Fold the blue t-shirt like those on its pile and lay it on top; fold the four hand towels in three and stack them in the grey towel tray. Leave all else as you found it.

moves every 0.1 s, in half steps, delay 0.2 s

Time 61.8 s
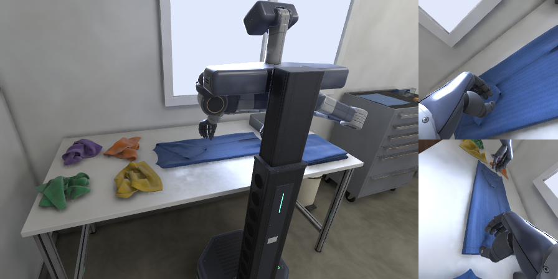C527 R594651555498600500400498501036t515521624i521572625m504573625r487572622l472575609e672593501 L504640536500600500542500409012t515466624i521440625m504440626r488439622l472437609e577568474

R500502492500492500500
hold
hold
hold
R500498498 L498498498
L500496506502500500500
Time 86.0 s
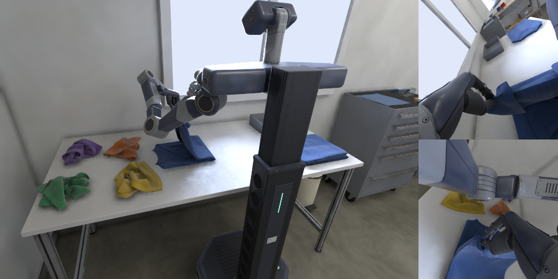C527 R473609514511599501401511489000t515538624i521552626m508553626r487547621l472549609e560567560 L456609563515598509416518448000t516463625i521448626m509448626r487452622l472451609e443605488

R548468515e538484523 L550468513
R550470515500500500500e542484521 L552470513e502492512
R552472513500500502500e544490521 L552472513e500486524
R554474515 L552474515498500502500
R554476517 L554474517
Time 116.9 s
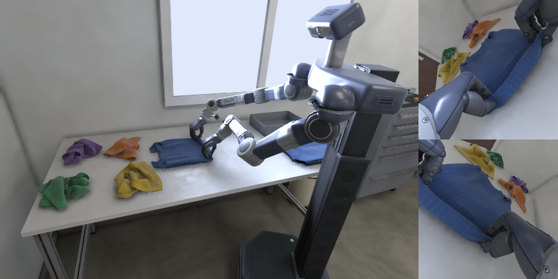C527 R485665575498600499413498451004t516532625i521552626m503550626r488546621l472548609e581593583 L503665527498600500600502503003t516466625i522449626m503449626r487451621l473451609e545613449

hold
Rt505548474
hold
Ri496473486
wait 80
R500492500 L500490494
R498478500500498500500 L498478494
R494464498500498502500e494480506 L494464494500498502500
R492452496500498504500e494474508 L492452492
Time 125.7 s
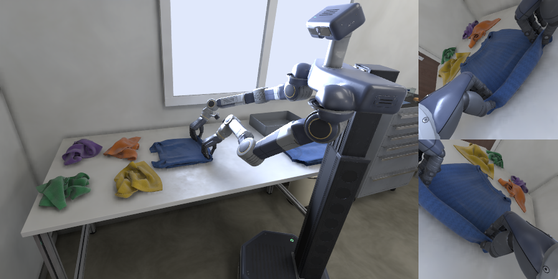C527 R484664575498600499413498451004t516531625i522551626m504549626r488546621l472548609e581592583 L503664527498600500600502503003t516466625i522449626m503449626r488452622l473451609e544613449

R492446496498498504500e494478506 L492444490500496502500
R490442496498498502500e492476504 L492442492500496502500
R490442496498498502500e492476504 L490442492500498504500
R488442494498498504500e494478504 L488442490498500506500
R488442492496500506500t505548474e498480504 L488444486498500506500e480480496
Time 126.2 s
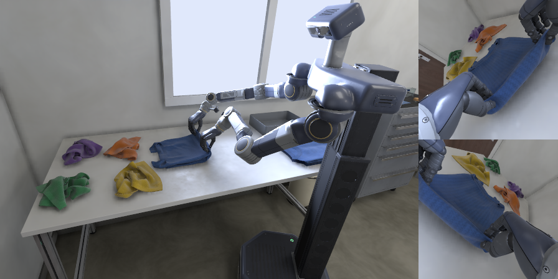C527 R482650574496600498414496449004t516532625i522551626m504550626r488545621l472548609e580585585 L500650525496600500600504505002t516466625i522449626m503449626r488452622l473451609e541609449

R488444490496502508500 L488444486500500508500
R488444488496502508500 L486444484500502508500
R488444486496502508500 L486444484500502508500
R488444486496502506500 L484446482498502508500
R486446486496502506500e492476502 L484448482498502508500
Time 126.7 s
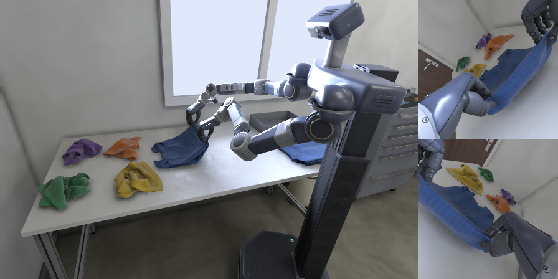C527 R477635572490599494414488450004t516532625i522551626m504550626r488545621l472548609e581580586 L495635522489599500599511504002t516466625i522448626m503449626r488452622l473451609e536605447

R486448484498502508500 L484450482500500508500
R488452484498502506500 L484454482500500508500
R492462486496500504500 L488462484500502506500
R494474488498500504500 L492474488500502504500
R496484494 L496486492500500502500
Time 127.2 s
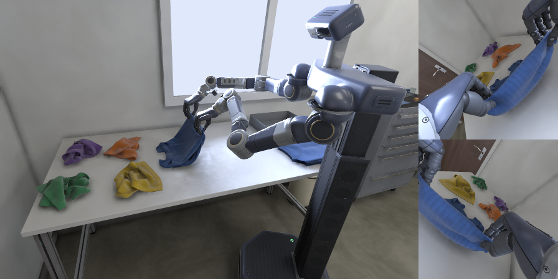C527 R473622568484598491414482452004t516532625i522552626m504550627r488545621l472548609e580575587 L490622518482598499598518503002t516466625i522448626m503449626r488452622l473451609e532602445

L500494496
hold
hold
hold
hold
hold
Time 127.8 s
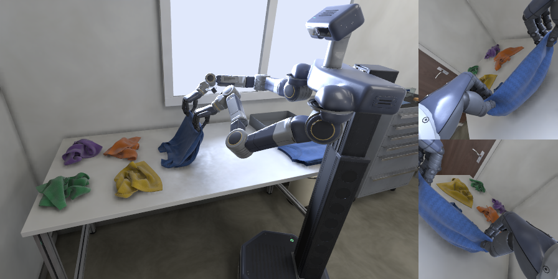C527 R472619567483598491415481452004t516532625i522552626m504550627r488545621l472548609e579574587 L489619518481598499598519503002t516466625i522448626m503449626r488452622l473451609e532602445

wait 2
R502492498e498496498 L502492498e498488500
R502484498e498486498 L502484498e498478500
R504474498e498476498 L502474496e498472500
R504466498e498470498 L504466496e500466500
R502456498e496462498 L502456496e500458502
R502450498e496456498 L502450496e500454502
R502442498e496452498 L502444496e498450504
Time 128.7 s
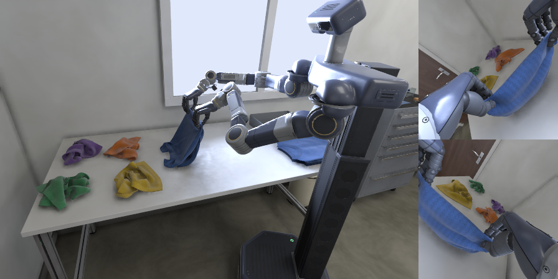C527 R472613567483598491415481452004t516532625i522552626m504550627r488545621l472548609e580567587 L489613518481598499598519503002t516466625i522448626m503449626r488452622l473451609e532593444

R502446498e496454498 L502448498e498452504
R502456498e496460498 L504456498e500458502
R502460498e496464498 L504460496e500460502
R502460498e496464498 L502462496e500460500
R502458496e496462498 L502460496e500458500
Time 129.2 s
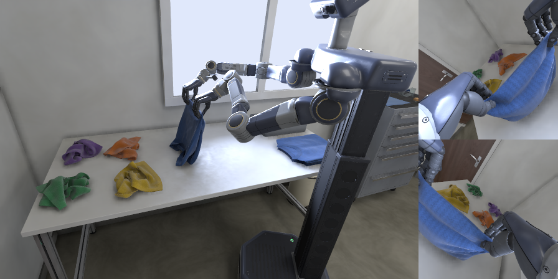C527 R472600567483598491415481452004t516532625i522552626m504550627r488545621l472548609e580554587 L489600518481598499598519503002t516466625i522448626m503449626r488452622l473451609e531581445

R502454496e496460498 L502456496e500456502
R502456498e496460498 L502458496e500458502
R502458498e496460498 L502458496e500458502
R502458498e496462498 L502460496e500458502
R502456498e496462498 L502458496e500458502
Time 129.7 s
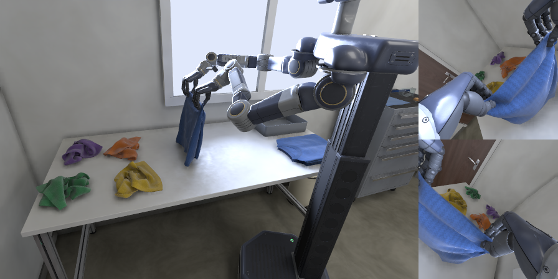C527 R472589567483598491415481452004t516532625i522552626m504550627r488545621l472548609e580543587 L489589518481598499598519503002t516466625i522448626m503449626r488452622l473451609e531570445

R502456498e496462498 L504456496e500458502
R502456498e496460498 L504456498e500458502
R504460498e496462498 L502460498e500460502
R504462498e496464498 L502462496e500460502
R502458496e496462498 L502458496e500460502
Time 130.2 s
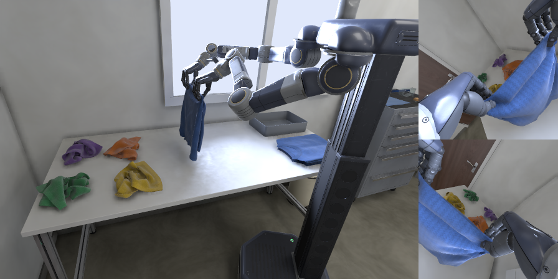C527 R472577567483598491415481452004t516532625i522552626m504550627r488545621l472548609e580532587 L489577518481598499598519503002t516466625i522448626m503449626r488452622l473451609e531559445

R502460496e496464498 L504460496e500460502
R502460496e496464498 L504460496e500460502
R502460498e496464498 L502462496e500460502
R502458498e496464498 L502460496e500460502
R504464498e496466498 L502464496e502462500
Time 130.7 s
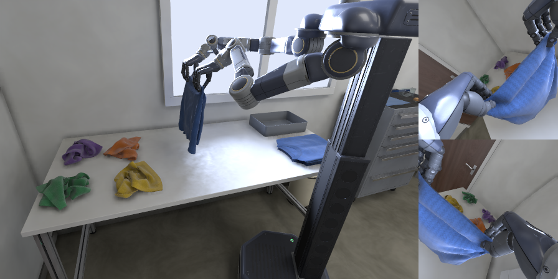C527 R472567567483598491415481452004t516532625i522552626m504550627r488545621l472548609e580521587 L489567518481598499598519503002t516466625i522448626m503449626r488452622l473451609e531548445

R504472498e496470498 L504472496e502466500
R502482498e496482498 L504484496e502478500
Re496492498
hold
R502496498
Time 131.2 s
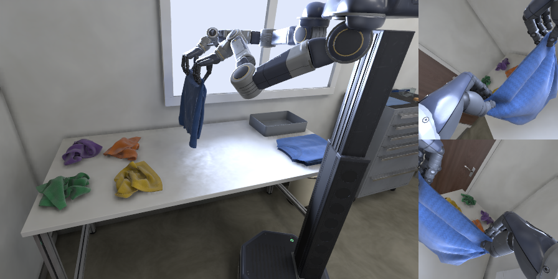C527 R472560567483598491415481452004t516532625i522552626m504550627r488545621l472548609e580515587 L489560518481598499598519503002t516466625i522448626m503449626r488452622l473451609e532542444

hold
hold
hold
L502496496
hold
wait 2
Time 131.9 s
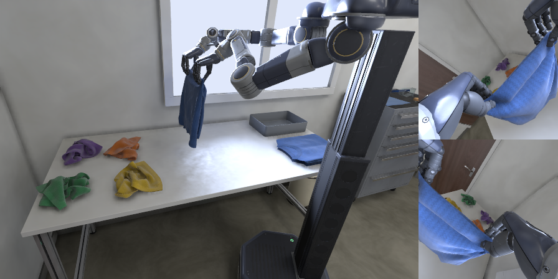C527 R472560567483598491415481452004t516532625i522552626m504550627r488545621l472548609e580514587 L489560518481598499598519503002t516466625i522448626m503449626r488452622l473451609e532542444

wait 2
B501501494
B502503484
B503504471
B504506460
B505508450
B506509441
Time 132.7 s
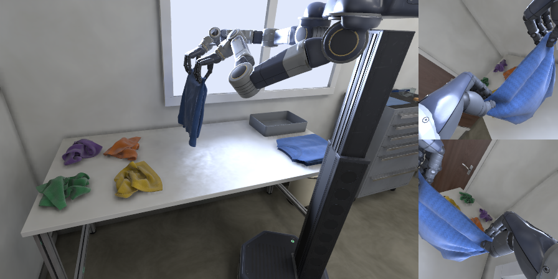C527 R478560575483598492412481457004t516532625i522552626m504550627r488545621l472548609e588514588 L491560524481598501598519497002t516466625i522448626m503449626r488452622l473451609e529542450

B506510433
B507511428
B508511426
B508511425
B508511425
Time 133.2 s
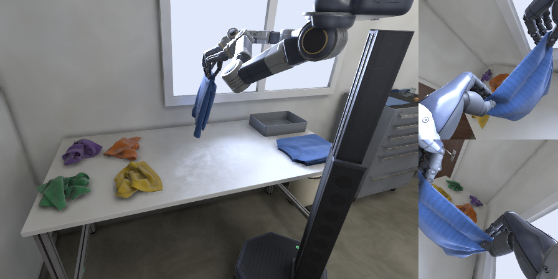C527 R505560601481598496404481480004t516532625i522552626m504550627r488546621l472548609e617514587 L506560549481598505594519473002t517465625i522448626m503449626r488452621l473451609e524542468

B507511428
Lr501505498 B507510434
B506508442
B505507450
B504506460
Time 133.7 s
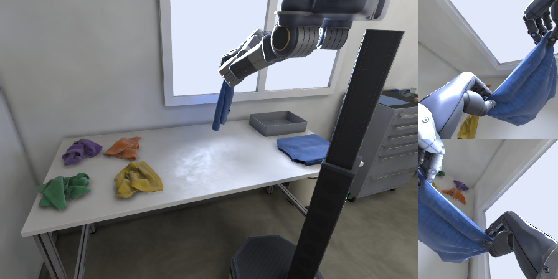C527 R541560622481598501402481507004t515532625i522552626m504550627r488546621l472548609e644514578 L528560571483598510584519449002t517465625i522448626m503449626r488453621l473451609e524542488

B503505472
B501503484
hold
hold
hold
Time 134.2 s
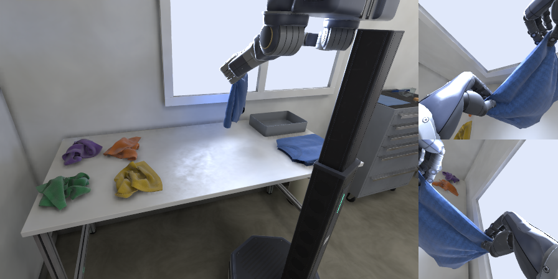C527 R558560627481598504404481518004t515532625i522551626m504550627r488546621l472548609e653514573 L539560578485598512577519439002t517465625i522448626m503449626r488453621l473451609e525542495

hold
hold
hold
hold
hold
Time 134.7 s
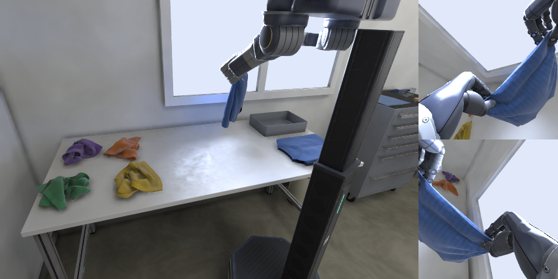C527 R558560627481598504404481518004t515532625i522551626m504550627r488546621l472548609e653514574 L539560578485598512577519439002t517465625i522448626m503449626r488453621l473451609e525542495

hold
hold
R500498496
hold
hold
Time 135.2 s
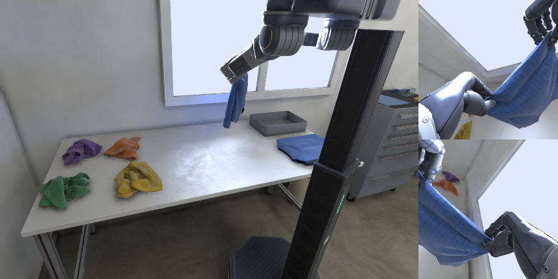C527 R558560627481598504403481518004t515532625i522551626m504550627r488546621l472548609e653514574 L539560578485598512577519439002t517465625i522448626m503449626r488453621l473451609e525542495

R496498484500502500500 L492498484500502500500
R489498468500504500500 L482498472500504500500
R483496454502506502500 L469498458502506500500
R479496442502506502500 L463498449502506502500
R477496434500506502500e510476498 L459498443502508502500
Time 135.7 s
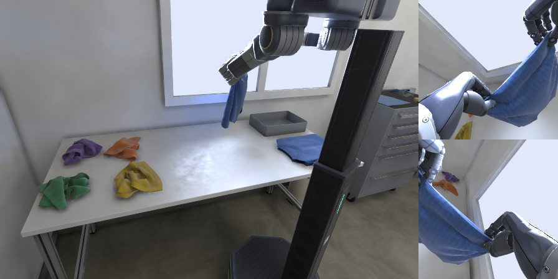C527 R557560623481598504404480520004t514532625i522551626m504550627r488546621l472548609e656513573 L537560575485598512576520438002t517465625i522448626m503449626r488453621l473451609e520545491

R475496432500508502500 L459500441500508500500
R475498430500510502500 L457500441500508500500
R477500430500510502500 L457500441500510502500e461528447
R477498432500508502500e488444502 L459498441502510502500e463526445
R475496430500508500500e478434502 L461498441500508502500e471524442
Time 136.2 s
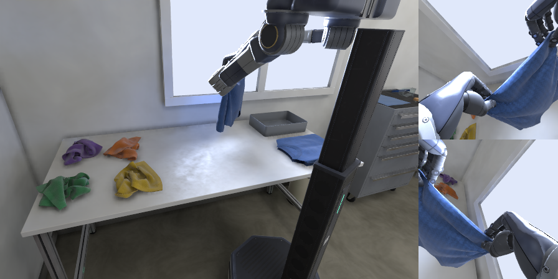C527 R550560606479598506406479527004t514532625i522551626m504551627r488546621l472548609e658504572 L525560560485598515571521433002t518465625i522448626m503449626r488454621l473451609e510553476

R477496428500508500500 L459498439500508502500e477524438
R477498428500508502500 L459500439500508500500e481524434
R477500428500510502500 L461500441502508500500e487524434
R477498430500510502500 L463498441502510502500
R479498432500510502500 L465498441500510502500
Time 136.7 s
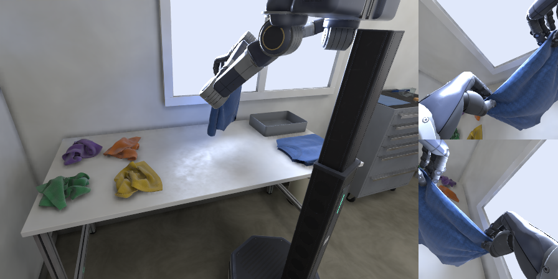C527 R544560588479597508408477533004t514532625i522551626m504551627r488546621l472548609e653492573 L514560544485597518564523427002t518465625i522447626m503449626r488454621l473451609e504560458

R481498432500510502500 L465500441500508502500r501504498
R481498432502510502500 L467500443500508502500
R479498430502508502500 L467500441500508500500e511518434
R479498430500506500500 L467500441500510500500e513516434
R481498430500506498500 L467500441498510500500
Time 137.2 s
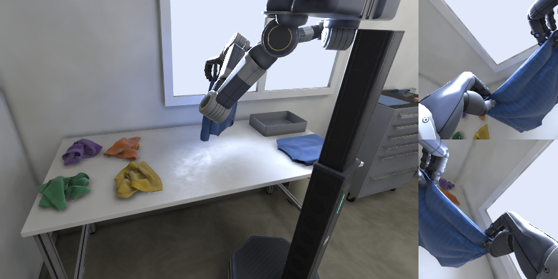C527 R538560569478597511412475541004t514532625i522551626m504551627r488546621l472548609e646505576 L505560529486597520557525422002t518465625i522447626m503449626r488454621l473451609e506567439

R481500430498506498500 L467500441498510500500
R481500430498506498500e432512507 L467500443498510498500
R483500430500506498500e422502503 L469500442496510498500
R483502432500504498500 L471502442496510500500
R483502432498504498500 L471502442498510500500
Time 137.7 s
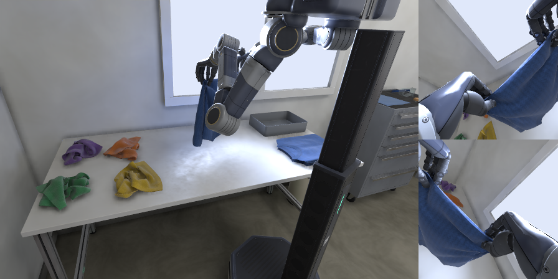C527 R532560550480597511414477546004t514532625i522551626m504551627r488546621l472548609e628509578 L496560513488597520550523416002t518465625i522447626m503449626r488454621l473451609e513571424

R483502430498506498500 L471500442498510500500
R485502430500506498500e414508483 L473502440496510498500e523500464
R485502430500504498500e416504477 L473504440496510498500e519498466
R485502430498504498500e418506471 L473504442498510500500e518498472
R485504432498506498500 L475504442498510500500
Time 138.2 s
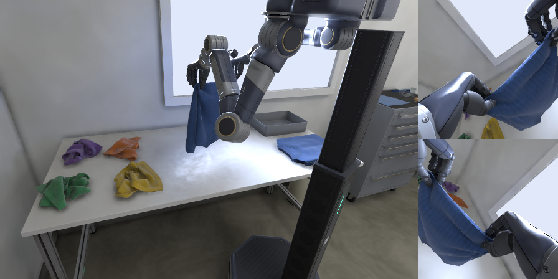C527 R527561532482598511416479550004t514532625i522551626m504551627r488546621l472548609e605511574 L488561498491598519542521411002t518465625i522447626m503449626r488454621l473451609e521573414

R487504432500506498500 L475502442496510500500
R487504430500504498500 L475502442496510498500
R487504432498504498500e429508449 L477504444498510498500
R489504432498506498500e433506447 L479504444498510500500
R489502432498506498500e437506443 L479504442496510500500
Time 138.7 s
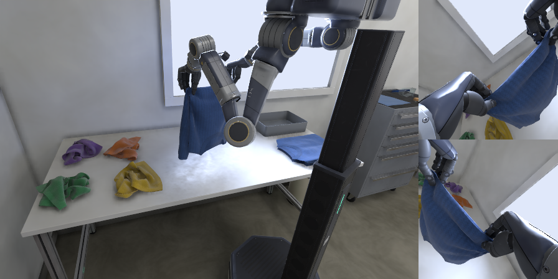C527 R522562512484598510418481554004t514532625i522551626m504551627r488546621l472548609e583515562 L480562482494598518533519407002t519465625i522447626m503449626r488454621l473451609e525572408

R489504432498504498500e443508441 L479504442496510500500
R489504432500504498500e447508439 L481504444498510500500
R491504432500506498500e451510437 L481504446498510498500
R491504436498504498500e459508439 L483504448496510498500
R493504442498504498500e467506447 L485502452496508500500
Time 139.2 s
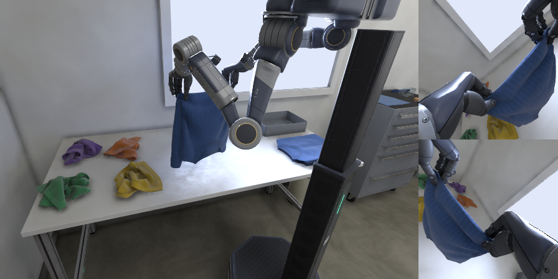C527 R518564493487599510421483559004t513532625i522551626m504551627r488546621l472548609e568517545 L474564466496599517524517404002t519465625i522447626m503450626r488454621l473451609e526570402

R495502454 L489500462498506500500
R497502468500502500500 L494500472498504500500
R502500484 L500500486
hold
hold
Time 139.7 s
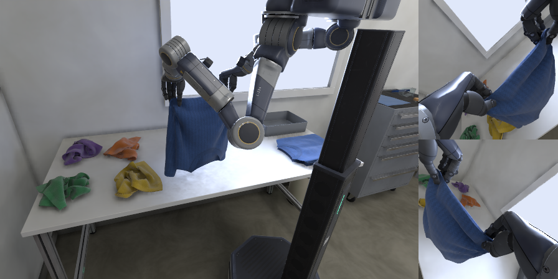C527 R516565480489599510422485561004t513532625i522551626m504551627r488546621l472548609e562518535 L470565455498599515518515403001t519465625i522447626m503450626r488455621l473451609e526568399

hold
L502498500
hold
hold
hold
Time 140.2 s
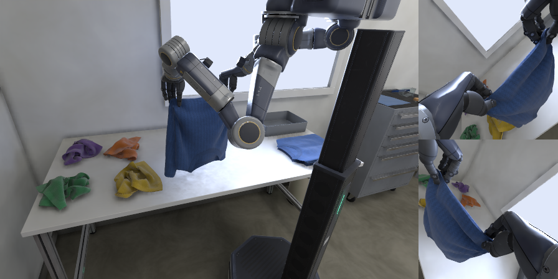C527 R516565481488599510422485561004t513532625i522551626m504551627r488546621l472548609e562518535 L470565456498599515518515403001t519465625i522447626m503450626r488455621l473451609e525568399

B500500498
B499501493
L504498500500502500500 B499502487
B498502481
B498502475
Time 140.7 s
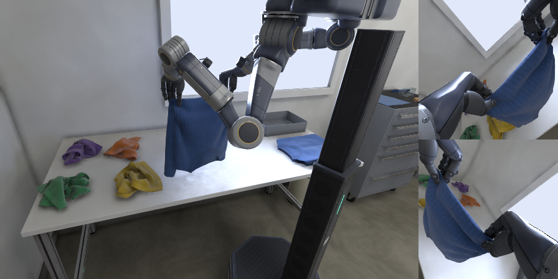C527 R516565481489599510423485562004t513532625i522551626m504551627r488546621l472548609e563518535 L470565457498599515517515403001t519465625i522447626m503450626r488455621l473451609e524568400

Li496529485 B497503468
B497505462
B496505457
B496505452
B495506447
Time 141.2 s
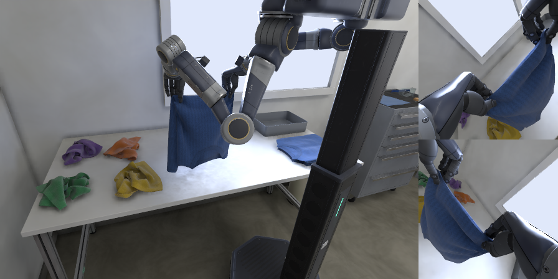C527 R520565489490599511431485571004t513532625i522551626m504551627r488546621l472548609e574518537 L471565470500599515504515401001t519465625i522447626m503450626r489455621l473451609e517568408

B495507443
B495507438
B494507434
B494508430
B494509427
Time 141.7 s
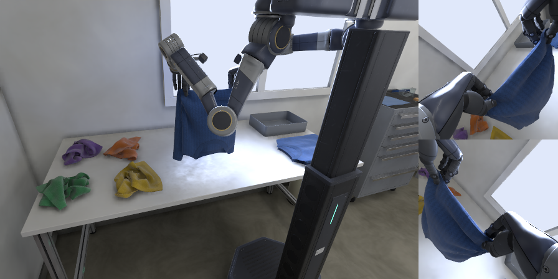C527 R528565502493599513448485584004t513532625i522551626m504551627r488546622l472548609e592518537 L477565494503599515483515403001t520465625i522447626m503450626r489455621l473451609e508568424

B494509424
B493509422
B493509420
B493510418
B493510416
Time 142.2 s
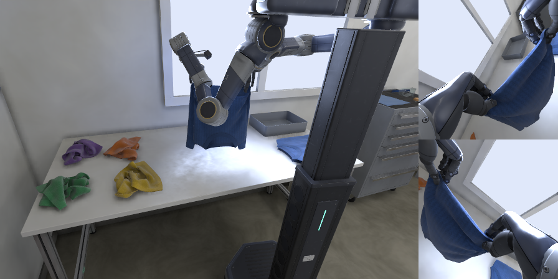C527 R543565515497599515474485595004t512532625i522551626m504551627r488547622l472548609e615518530 L492565523507599513456515412001t520464625i522447626m503450625r489455621l473451609e502568447

B493510416
B493509416
B493509417
B493510417
B493510418
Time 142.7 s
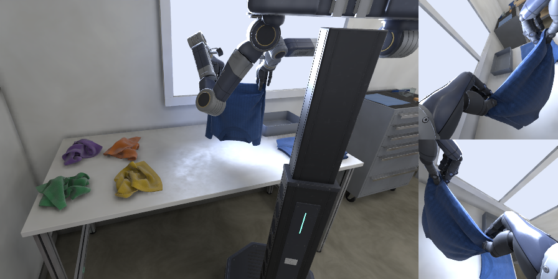C527 R564565525501599515506485599004t512532625i522551626m504551627r488547622l472548609e637518516 L518565548511599510430515430001t521464625i522447627m503450625r489456620l473451609e503568473

B493509420
B493509422
B494509425
Lm502513493 B494508428
B494508431
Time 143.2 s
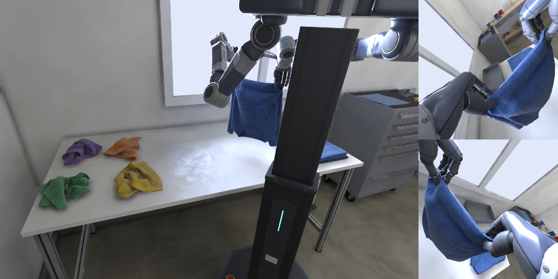C527 R586565527506599514536485592004t511533625i522551626m504551627r488547622l472548609e652518497 L549565563513599506412515455000t522464625i522447627m503450625r489456620l473451609e512568496

B494507435
B495507439
B495506443
B495506448
B496505454
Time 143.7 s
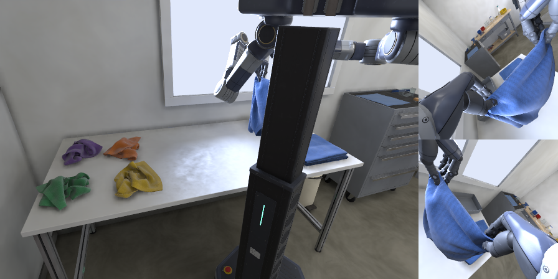C527 R604565524509599512558485580003t511533625i522551626m504551627r488547622l472548609e660518478 L577565568515599503403515478000t522464625i522447627m505451626r489456620l473451609e524568512

B497505459
B497504464
B497504470
B498503476
B498502482
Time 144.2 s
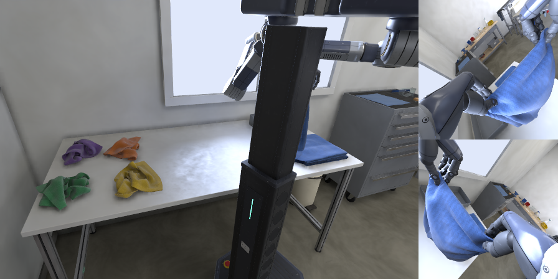C527 R614565519511599510570485570003t511533624i522551626m504551627r488547622l472548609e663518466 L595565567515599500401515494000t523464625i522447627m505451626r489457620l473451609e533568520

B499501488
B500501494
hold
hold
hold
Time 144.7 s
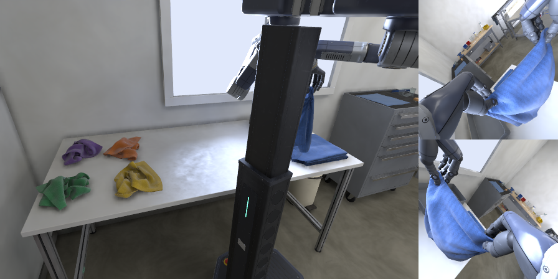C527 R618565518512599510574485566003t510533624i522551626m504551627r488547622l472548609e663518463 L601565567515599500401515499000t523464625i522447627m505451626r489457620l473451609e535568522

hold
hold
hold
L500498496
hold
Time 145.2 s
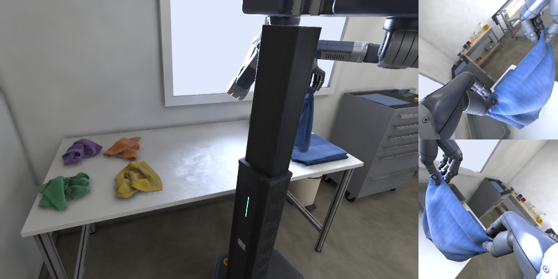C527 R618565518512599510574485566003t510533624i522551626m504551627r488547622l472548609e663518463 L601565567515599500401515499000t523464625i522447627m505451626r489457620l473451609e535568522

hold
hold
hold
hold
hold
hold
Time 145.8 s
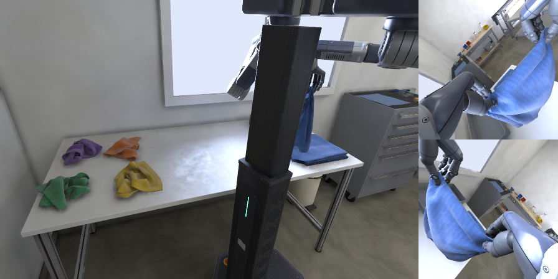C527 R618565518512599510574485566003t510533624i522551626m504552627r488547622l472548609e663518463 L601565567515599500401515499000t523464625i522447627m505451626r489457620l473451609e535568522

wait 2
R504506496 L502504496
R508514494 L508512496
R516520492 L514520494500498500500
R520524490 L518526492
R524530492 L520528494502498500500
R524532494 L522528496502496500500e524518482
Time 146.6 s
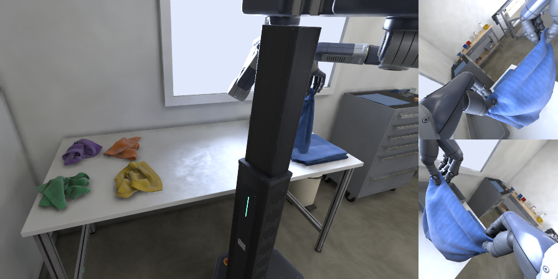C527 R620568517512599510573485566003t510533624i522551626m504552627r488547622l472548609e666521461 L603569566515599499401515498000t523464625i522447627m505451626r489457620l473451609e538571519

R526530496 L524528500e532518483
R526530500500498502500 L522528502
R526530504 L522528504502498500500
R526528504e514504486 L524526506
R528526506500502500500 L526526508500500502500
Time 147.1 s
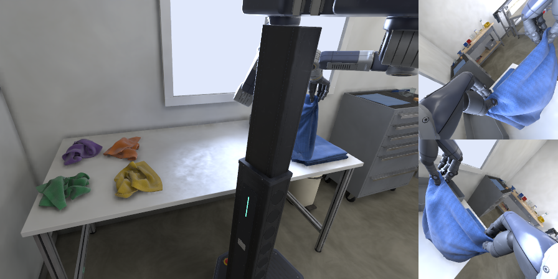C527 R627577518510599510573486567003t510533624i522551626m504551627r488547622l472548609e670524456 L610577566515599500401515496000t523464625i522447627m505451626r489457620l473451609e544574515

R530526506 L528524508
R530526506 L530524510500498502500
R530526506500502502500 L530524508
R532526507 L530522508
R532524505e510502488 L530522508502498500500
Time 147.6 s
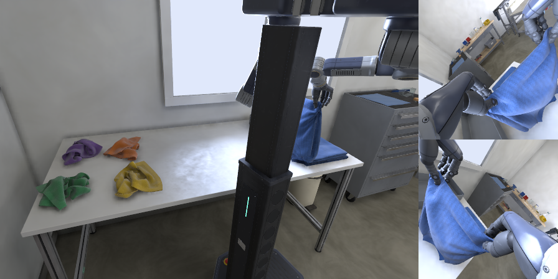C527 R634585520510599509574486566003t510533624i522551626m504551627r488547622l472548609e673526452 L618585569513599500401513495000t523464625i522447627m505451626r489457620l473451609e546575517

R534524505498500500500 L530522510502498502500
R532524507498502502500 L530524508
R532526507 L528524510
R532524505 L528522510
R532524505500502500500 L530522508500498500500
